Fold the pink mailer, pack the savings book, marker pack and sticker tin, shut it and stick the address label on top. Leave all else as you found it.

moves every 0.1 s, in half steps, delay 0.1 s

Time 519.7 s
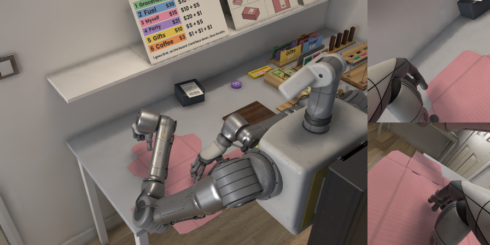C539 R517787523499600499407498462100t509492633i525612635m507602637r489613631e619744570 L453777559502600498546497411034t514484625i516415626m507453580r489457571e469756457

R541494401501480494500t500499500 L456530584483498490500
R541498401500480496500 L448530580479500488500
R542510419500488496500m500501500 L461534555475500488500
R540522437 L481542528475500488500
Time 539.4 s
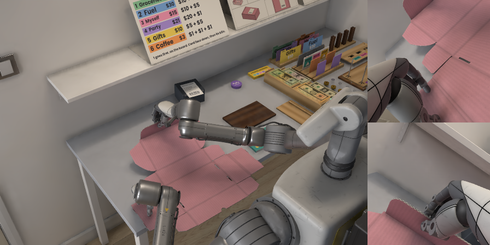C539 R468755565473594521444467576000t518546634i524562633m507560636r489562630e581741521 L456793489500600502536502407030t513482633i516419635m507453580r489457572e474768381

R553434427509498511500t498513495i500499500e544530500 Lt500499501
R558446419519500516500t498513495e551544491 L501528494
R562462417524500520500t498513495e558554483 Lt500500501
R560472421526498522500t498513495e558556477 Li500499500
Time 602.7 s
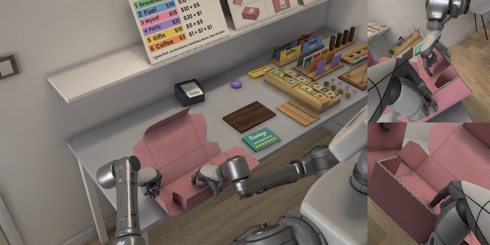C539 R510795510492600506426490566055t511506634i516605634m507547580r489544571e620757508 L466774490512599509423515438000t517460634i518447635m507451567r489453560e462739390

L519476514493500509500
Ri504459499 L509486507
hold
hold
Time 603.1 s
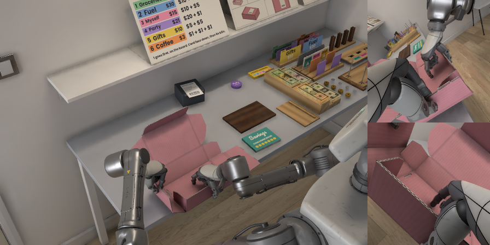C539 R510795510492600506426490566055t511506634i515605634m507547580r489544571e619757508 L469771491507600506422510438000t517460634i518447635m507451567r489453560e462737392

hold
hold
L513488509496500504500
L526478520493502507500
Rt501505500 L534476527493502509500
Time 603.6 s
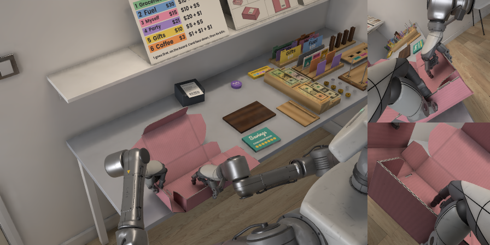C539 R510795510493600506425490566055t511506634i515605634m507547580r489544571e620757508 L471769493505600504422507438000t517460634i518447635m507451567r489453560e462736395

L536480527493500509500
Ri506459499 L536484527493500509500
L534488527493500507500t504484495i501506497
L532490525495500508500t505484495i501506497
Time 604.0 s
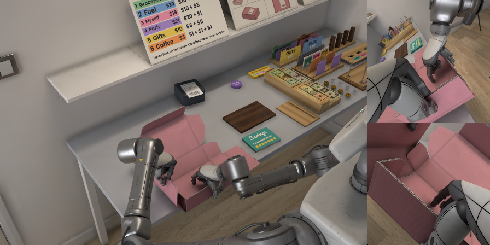C539 R510795510493600506425490566055t511506634i515605634m507547580r489544571e620757508 L477766498499600499421499438000t517461634i518447635m507451567r489453560e463734402

L528494521495500506500t505484494i501506497
L502500502500500500500t505483494i501506497
L476504482507500493500t505483494i501506497
Rt501505500 L459510468509500489500t505483494i501506497
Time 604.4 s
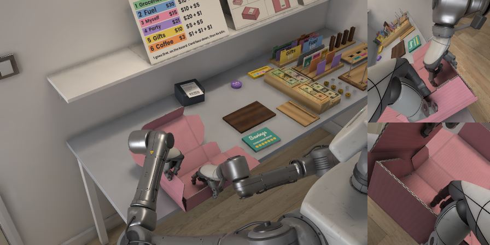C539 R510795510492600506426490566055t511506634i516605634m507547580r489544571e619757508 L480765500496600498422496438000t517461634i518447635m507451567r489453560e463733402

L457514468509500489500t505484494i501506497
L461518470507500489500t505484494i501506497
L464520473507500489500t505484495i501506497
L477512484t505484495i501506497
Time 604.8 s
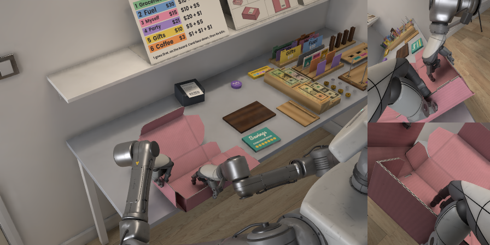C539 R510795510492600506426490566055t511506634i516605634m507547580r489544571e620757508 L471769493506600505422507438000t517460634i518446635m507451567r489453560e462736394

L491504493t505484495i501506497
Lt505484494i501506497
Lt505484494i501507497
L500500502t504488496i501505498
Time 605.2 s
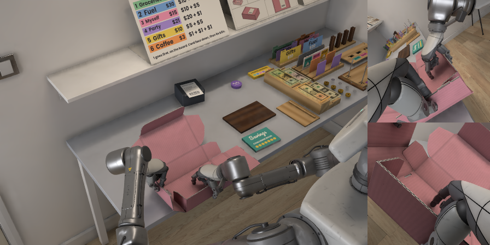C539 R510795510492600506426490566055t511506634i516605634m507547580r489544571e620757508 L470769492506600505422508438000t517460634i518446635m507451567r489453560e462736393

Lt501496499i500502500
L500500500t500501500i500499500
hold
Lt500501500i500499501
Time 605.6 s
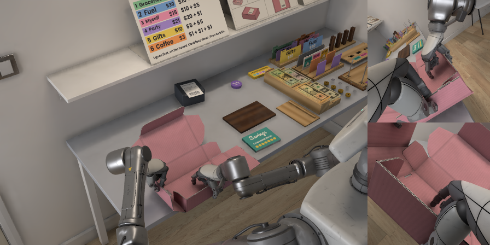C539 R510795510492600506426490566055t511506634i516605634m507547580r489544571e619757508 L470770492506600505422508438000t516462634i518446635m507451567r489453560e462736393

Li499498501
Lt500502499i499495501
Lt499506500i499492501m500501504r500501503
Lt499509500i498484501m500502507r500501506
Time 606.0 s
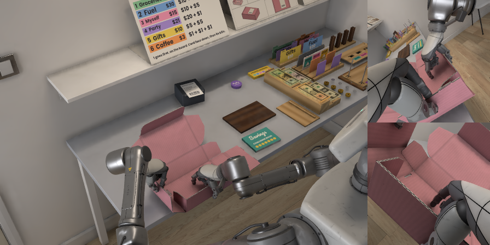C539 R510795510492600506426490566055t511506634i516605634m507547580r489544571e619757508 L469769492506600505422508438001t516465634i518444636m507451568r489454561e462736393

Lt498510500i498483500m500502508
Lt499508500i499485500m500501508r500501506
Li499494499r500502505
Lt500501500i500499499r500502504
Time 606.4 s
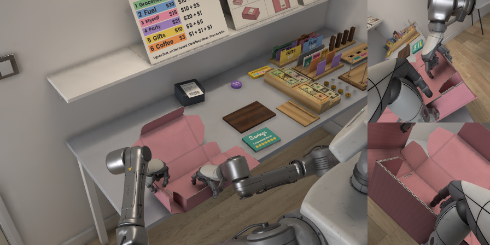C539 R510795510492600506426490566055t511506634i516605634m507547580r489544571e619757508 L469769492506600505422508438018t514474634i516427636m507453577r489455568e462736393

Lt500499500i500501499m500500502
Rt501506500 Lt500498500r500500501
Lt501497500
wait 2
L500456502t500501500i500498500
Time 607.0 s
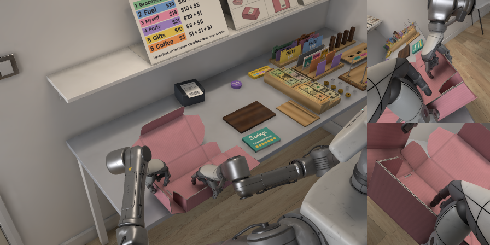C539 R510795510492600506426490566055t511506634i516605634m507547580r489544571e620757508 L470769492506600505422508438015t515472634i516427635m507453580r489456571e462736393

L500420502500500498500
Ri505460498 L488440501497490490500t499505500i500495500
L476488500492480481500t499508500i500492500
L464512499490474477500t499510500i500490500
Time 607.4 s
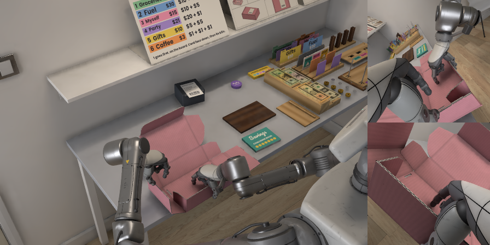C539 R510795510492600506426490566055t511506634i516605634m507547580r489544571e619757508 L467759492513599503427512433022t514476634i516422636m507453580r489456571e459732394

L464516499488472477500t498511500i500489500
L466516497488472477500t498511500i500489500
L468514497490472477500t499509500i500491500
L466516497490472479500
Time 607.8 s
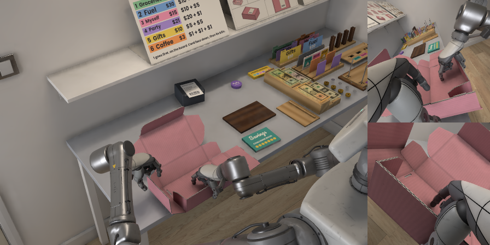C539 R510795510492600506426490566055t511506634i516605634m507547580r489544571e620757508 L461762491529596500445517418042t512489634i516409636m507453580r489456571e460733393

L466516497490474479500
L466516497490474479500
L466516497488472479500
L470520501488472477500
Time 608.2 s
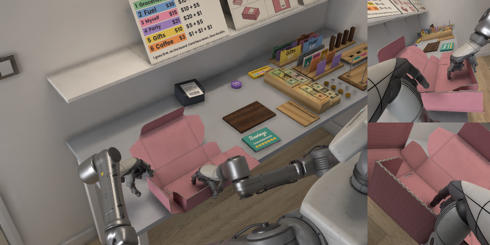C539 R510795510492600506426490566055t511505634i516605634m507547580r489544571e620757508 L455765491543590499462517409045t512492634i516407636m507453580r489456571e460734392

L475522508490472477500
L481528512490474479500
L485530515490474479500
Rt501507501 L484530517490472479500
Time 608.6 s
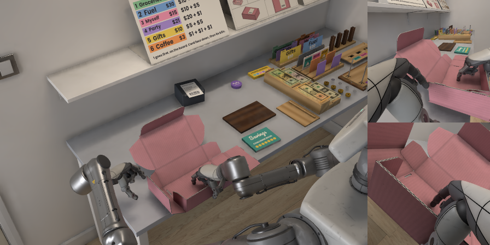C539 R510795510492600506426490566055t511506634i516605634m507547580r489544571e620757508 L450769492557582502483514402045t512492634i516407636m507453580r489456571e461736394

L484530519488472479500
L484530519488472479500
L486530519490472479500
L486532517490472479500
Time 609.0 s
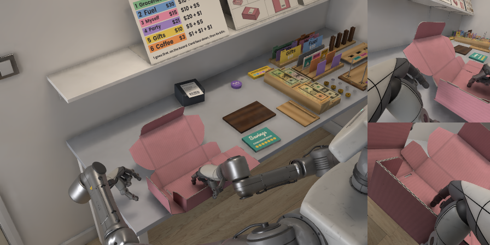C539 R510795510492600506426490566055t511506634i516605634m507547580r489544571e620757508 L447775496569572508505506400045t512492634i516407636m507453580r489456571e464738397

L487532515490472479500
L487532515490472479500
L486532517490474479500
L486530517488474479500
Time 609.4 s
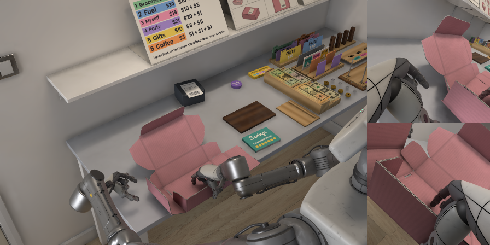C539 R510795510492600506426490566055t511506634i516605634m507547580r489544571e620757508 L445782500577561518525496403045t512492634i516407636m507453580r489456571e466740400

L488528517490474481500
Ri504460498 L493520509493482487500
hold
Rt501506500
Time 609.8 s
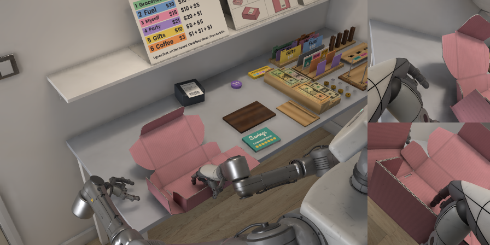C539 R510795510492600506426490566055t511506634i516605634m507547580r489544571e620757508 L443786503581552526538487408045t512492634i516407636m507453580r489456571e467741402

hold
L506502505502500502500
L535516515511502507500
L566530528521502510500e530546483
